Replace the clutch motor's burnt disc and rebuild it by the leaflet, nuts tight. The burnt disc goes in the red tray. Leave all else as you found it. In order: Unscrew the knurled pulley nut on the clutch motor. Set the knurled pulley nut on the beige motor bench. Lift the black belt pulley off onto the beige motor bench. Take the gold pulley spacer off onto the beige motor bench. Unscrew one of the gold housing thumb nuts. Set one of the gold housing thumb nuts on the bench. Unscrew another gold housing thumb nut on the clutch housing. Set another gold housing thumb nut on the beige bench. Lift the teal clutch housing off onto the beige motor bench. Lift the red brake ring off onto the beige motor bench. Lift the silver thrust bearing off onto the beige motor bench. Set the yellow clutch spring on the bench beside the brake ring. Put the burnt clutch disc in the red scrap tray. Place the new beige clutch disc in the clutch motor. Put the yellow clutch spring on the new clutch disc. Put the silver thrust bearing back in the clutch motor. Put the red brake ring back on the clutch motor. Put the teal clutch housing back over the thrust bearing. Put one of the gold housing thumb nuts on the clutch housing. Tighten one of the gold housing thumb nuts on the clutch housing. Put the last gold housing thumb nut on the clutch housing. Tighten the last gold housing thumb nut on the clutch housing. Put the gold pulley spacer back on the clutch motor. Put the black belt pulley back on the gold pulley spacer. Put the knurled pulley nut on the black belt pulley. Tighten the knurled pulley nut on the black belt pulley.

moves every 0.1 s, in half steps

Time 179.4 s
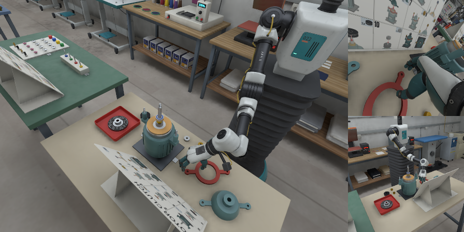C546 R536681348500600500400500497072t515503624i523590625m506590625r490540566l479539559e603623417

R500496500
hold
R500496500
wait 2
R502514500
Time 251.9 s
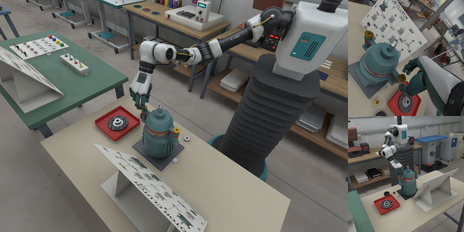C546 R479632397499600500468500405034t515522624i523571626m506572625r490540567l479539560e547604465

hold
R503504496500500498500
R501514492
R501520494
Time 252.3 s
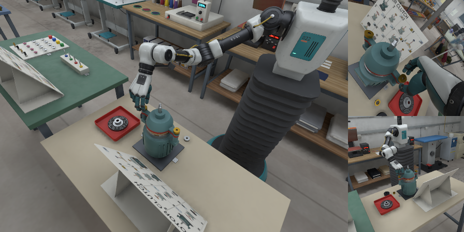C546 R478634396500600500469500405034t515522624i523571626m506572625r490540567l479539560e548604464

R500518498
R504512501
R504504501
hold
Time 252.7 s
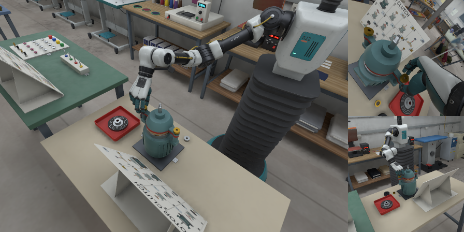C546 R478637396500600500468501405034t515522624i523571626m506572625r490540567l479539560e548605463

Rt500506500i500494500m500494500
Rt500511500m500489500
Ri500494500m500494500
Rt500499500i500494500m500494500
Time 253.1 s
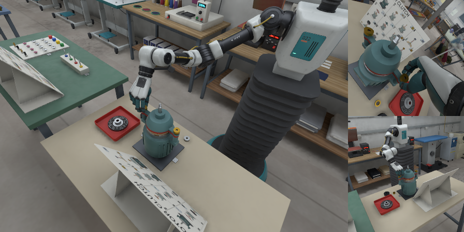C546 R478637396500600500468501405023t515527625i523565626m507565626r490540567l479539560e548605463

Rt501511496i500494498m499495497r500500498l500500499
Rt502524491i499489496m499488494r500500497l500500497
Rt504535486i498486494m499485492l501500497
Rt503533486r500500497
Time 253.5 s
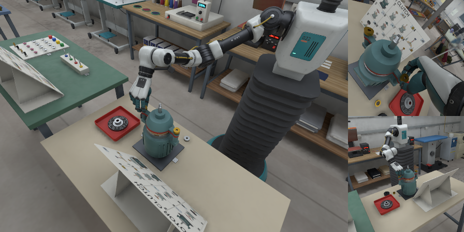C546 R478637396500600500468501405019t515529624i524562625m506563625r490540564l479539557e548605463

Rt503533486i497486495m500485493r500500497l501501498
Rt503532487r500500497l501500498
Rr500500497l500500498
R502494500498500500500t501525491i499489496m499488495r500500497l500500498
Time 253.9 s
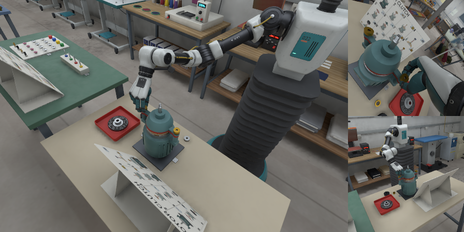C546 R478637396500600500468501405019t516529624i523563625m507563625r490540561l479540555e548605463

Rt501523492i499490497m499490496l500500498
Rt501527490i499489496m499488495r500501497l500501498
Rt502530489i498487496m499486494l500501498
R504494501500512500500t502533487i497485495m499485493
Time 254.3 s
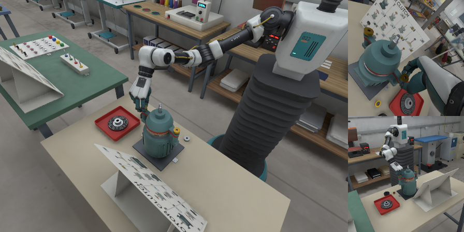C546 R478637396501600500468500405019t516529624i524563625m507563625r491541557l479541552e548605463

R504494499500534500500r499501499l500501499
R504494499500554500500
R502494500500564502500m499484493r499501499
R502494502500566502500
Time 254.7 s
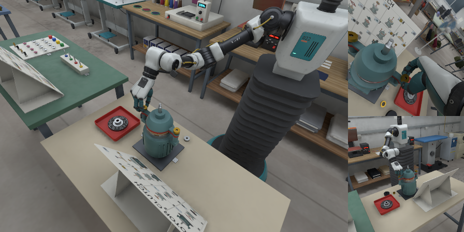C546 R479637395501600499439500421018t511530624i523561625m507564625r490542556l478542551e551609465

R500494502500566502500t507531487i498488495r500501499
R500494502500568500500
R499494504502568500500t509529488i499490496
R499494504502568500500t510528489m498484492
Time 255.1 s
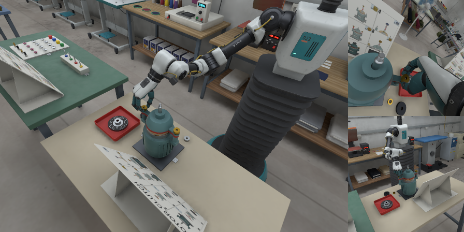C546 R479637395501600499412500452018t510530624i524560624m508565626r490543556l478542551e555614460

R501494504502566500500m498483492r500501500
R501494504500558500500t510528489i498491497
R501494504502544500500
R501494506502530500500t511529488m498481491
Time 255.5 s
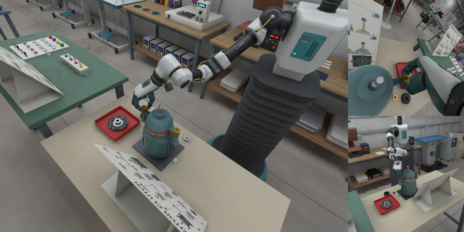C546 R478637395500600499401500483017t511530624i524559624m507565626r490543556l478542551e559616451

R501494506502524500500
R504496503500496500500
hold
R504496503500490500500t512529488
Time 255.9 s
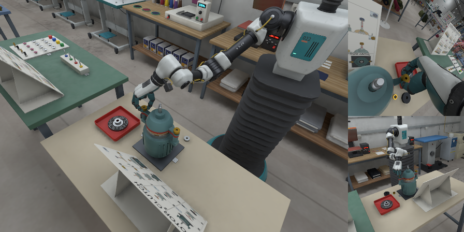C546 R478637395500600499401500483017t513530624i524560625m507565626r490543556l478542551e559616450

hold
hold
R502494502t508522492i498493497m499485494
Rt502508498i499498499m500495498
Rt500499500i500501500m500501500
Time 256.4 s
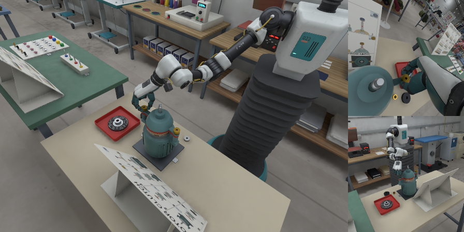C546 R478637395500600499401500483019t513529624i524560625m507566626r490543556l478542551e559616450

R504492503t500497500i500503500m500503500
R504484503t500496500i500505500m500505500
R504476503t501494500i500509500m499506499r500498503l500499501
R501462504t501496500i500509500m499502499r500499503l501498505
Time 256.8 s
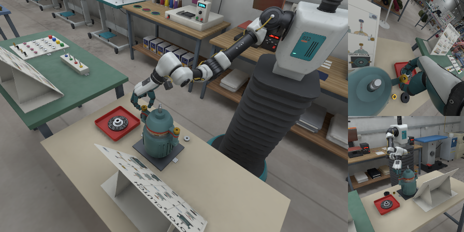C546 R478635395500600499401500484028t513525624i524566625m507571626r490543557l478541551e559615450

R498454512500498500500i500505501r500498506l500499504
R491468529500494500500t501499500m500499500l500499503
R484498550500486500500l500500502
R481546570500472500500r500500502
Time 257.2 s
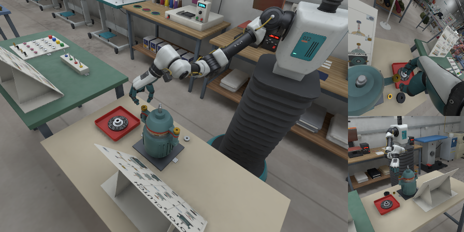C546 R477630399500600499402500480033t514523624i524571626m506571625r490541562l478540556e556613455

R481578582500458500500r500500502l501500502
R492606580500450500500r500500502
R505618570500448500500r500500502l500500502
R523626548500448502500
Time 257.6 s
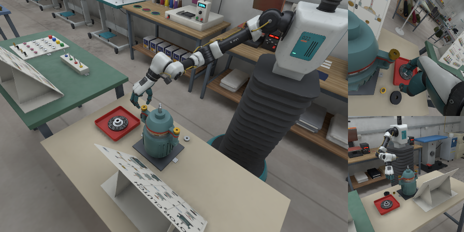C546 R474648414501600500412501453034t515523624i524571626m506571625r490541565l479540558e554612480

R536630530500448502500r500499501
R543626511500456502500
R543616499500468500500l501499501
R531592495500482500500
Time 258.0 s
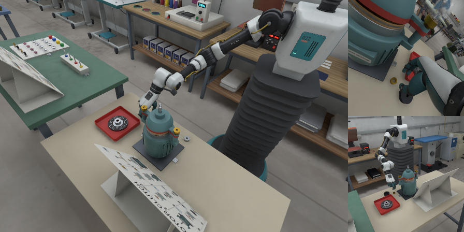C546 R482674417500600500430500429034t515523624i524571626m506571625r490540566l479539559e560617486

R517562495
R505530497
hold
hold
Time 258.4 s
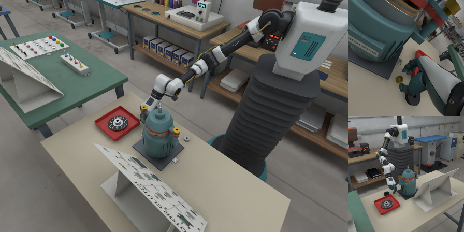C546 R482681417500600500431500428034t515523624i524571626m506571625r490540566l479539560e562620483

hold
R502514500
R502532500
R504540501
R502532498
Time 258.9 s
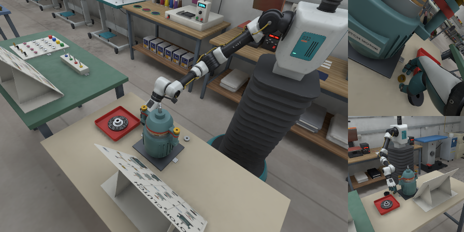C546 R483686417500600500431500428034t515523624i524571626m506571625r490540566l479539560e563622480

R502516498
hold
hold
Rt500505500i500494499m500494500
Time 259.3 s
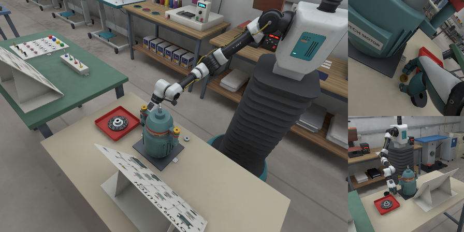C546 R483688416500600500431500428033t515523624i524571626m506571625r490540566l479539560e564623478

Rt500510500m500490500
Ri500494500m500495500
Rt500503500i500496500m500495500
Rt500497500i500496500m500500499
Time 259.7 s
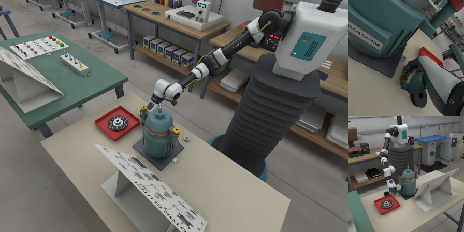C546 R483688416500600500431500428021t515529624i524564625m506564626r490540566l479539560e564623478

Rt500501500i499499500m500498500
Rt501508498i499499499m500497498r500501499l500501499
Rt502514497i499498499m500495498r500500497l501500497
Rt501510497m500496498
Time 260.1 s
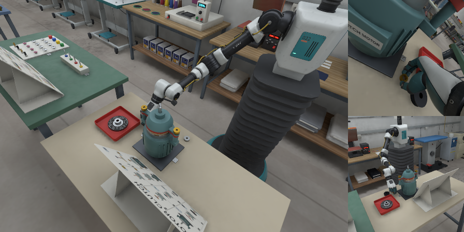C546 R482688417500600500431500428019t515530624i524564625m506564625r490540564l479539558e564623478

Rt500508498r500500497l501500497
Ri500496499m500495498r500500497l500500497
Rt500508498r500500497
Rr500500497l500500498
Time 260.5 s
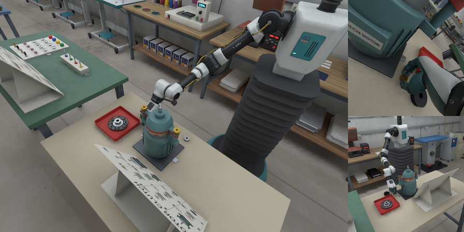C546 R482688416500600500431500428019t515530624i524564625m507564625r490540560l479539555e564623478

Rt500509498i499496499r500500497l500501498
R502486500m499494498l500501498
R502468502r500501498l500501498
R497438506t500510497
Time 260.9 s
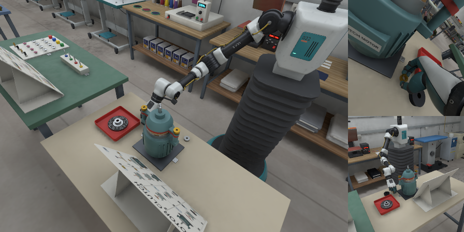C546 R482685417500600500431500428019t515530624i524564625m506563625r491540558l479540552e563622479

R490408511l500501499
R482382513500498500500i499495499r499501499l500501499
R478366513
R479358505500496500500t501511497m500494498r499501499l500501499
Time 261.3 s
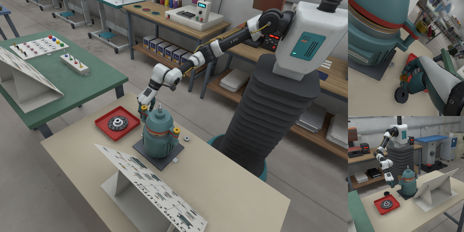C546 R479667419500600500431500428019t515530624i523564625m506563625r490541557l478541551e557613488

R484358496r500502499
R493356483
R503358468500498500500t500511497
R515364454
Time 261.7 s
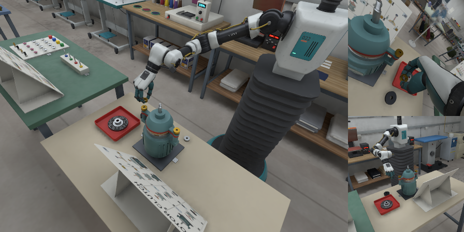C546 R477639415499600500432500426019t515530624i523564625m506563625r490543556l478542551e549601492

R525372441500496500500
R535380429
R545390418
R553400409500498498500
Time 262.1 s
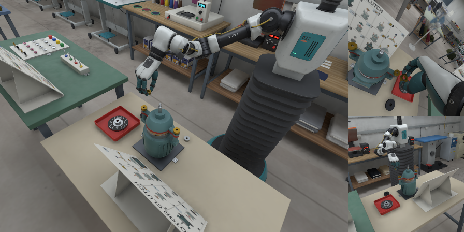C546 R484617402500600500433500425019t514530624i523564625m506563625r490543556l478542551e547602479

R560414402
R562436402500496500500
R558464412
R547492434
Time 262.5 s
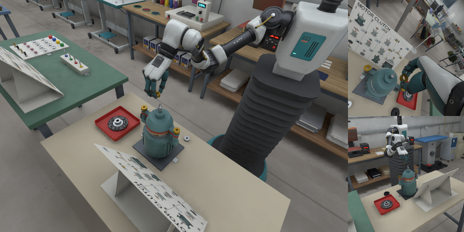C546 R494607384500600500435500424019t514530624i523564625m506564625r490543556l478542551e551607452

R528514462
R515520484
hold
hold
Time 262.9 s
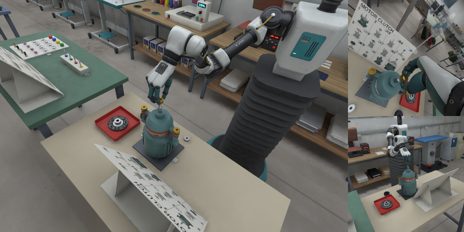C546 R496610381500600500435500424019t514530624i523564625m506563625r490543556l478542551e555609447

hold
R504496499
R504498499
R504508499
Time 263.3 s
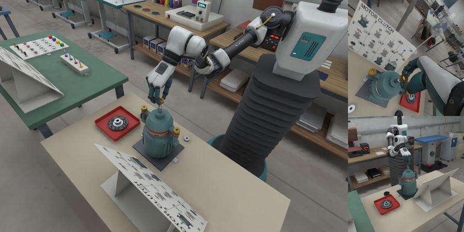C546 R497611380500600500435500424019t514530624i523564625m506564625r490543556l478542551e555609446

R504518499
R502526500
R502530500
R502538500
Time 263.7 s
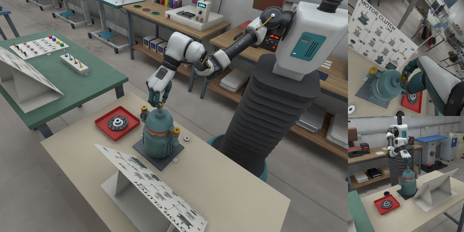C546 R497616380500600500435500424019t514530624i523564625m506564625r490543556l478542551e556611448

R504544501
R504540501
R504530501
R504514501
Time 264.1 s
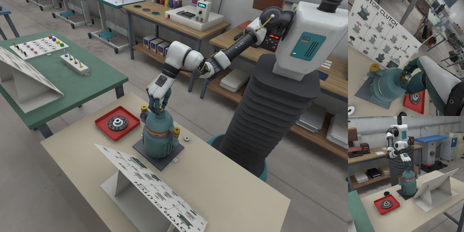C546 R497624380500600500435500424019t514530624i523564625m506564625r490543556l478542551e558615450

R504504501
hold
hold
Rt500506499i500498499m500497499
R502494500t501500500i500500501m500499500
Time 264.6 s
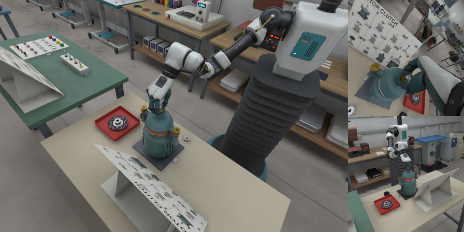C546 R497624380500600500435500424019t514530624i524564625m506564625r490543556l478542551e559615451

Rt500498500i500502500m500502500
R504492501t500496500i500504500m500504500
R504486501t500496500i500505500m500505500
R502478500t500497500i500504500m500504500
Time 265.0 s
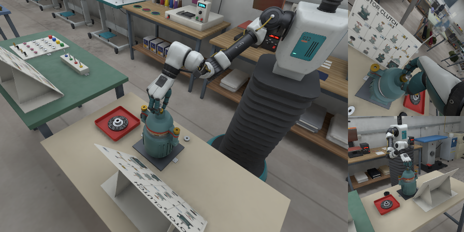C546 R497623380500600500435500424028t514525624i524568626m506568625r490543556l478542551e558615450

R495468503r500499502l500499501
R487466508500502500500t501495500i500505500m500505500r500498506l501498505
R462482522500512500500t501483500i500516500m500516500r500499505l500498504
R440510537500522500500t501483500i500516500m500517500r500499503l501498506
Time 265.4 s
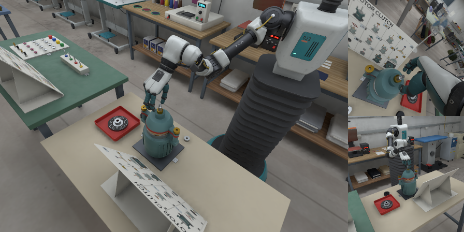C546 R494619381500600500433500425041t515519624i524575626m506575626r490541560l478540554e556612450

R422540559500538500500m500512500r500498503
R420560575500548500500t500495500r500498503l501500504
R428574588500556500500r500499503l500500502
R441582594502556502500i500501500
